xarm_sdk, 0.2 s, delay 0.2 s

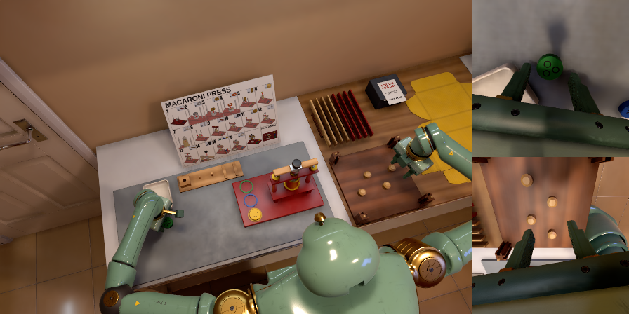R 385 -407 182, 0 0 -100, -97 -23 0, 50. L 467 425 51, 0 0 -100, -80 60 0, 57. Base. Camera 75 193 1240, 43 -6 -90, -26 -96 -5
right.set_servo_cartesian([384.8, -407.4, 182.0, -179.9, 0.1, -76.9])
right.set_gripper_position(390)
left.set_servo_cartesian([467.3, 425.3, 50.6, 179.9, -0.2, -126.7])
left.set_gripper_position(441)
base.move(0.0, 0.0, 0.0)

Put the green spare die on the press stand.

right.set_servo_cartesian([385.1, -407.4, 181.9, -180.0, 0.1, -76.9])
left.set_servo_cartesian([467.7, 423.4, 31.6, 180.0, -0.1, -126.7])
base.move(0.1, -0.1, 0.0)
